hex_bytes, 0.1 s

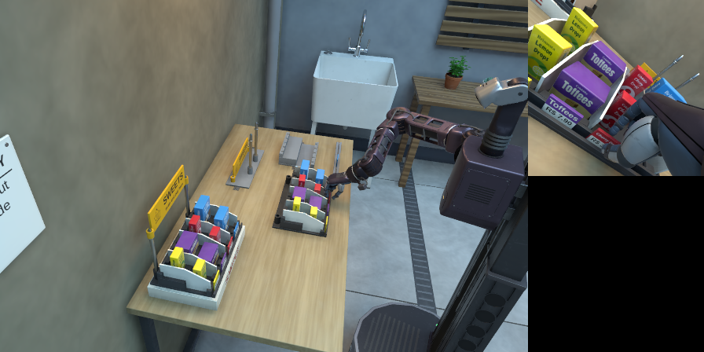R 293 915 1157, -13 99 4, -94 -13 30, 6, tips 13 26 104, 13 53 106, 6 37 62, -8 34 55, -18 33 50. Base. Camera 965, 2 58 81, 100 -4 0

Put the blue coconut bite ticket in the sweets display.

7DC82C701800800800ED6800800800800800800800800800800800800800800800800800800
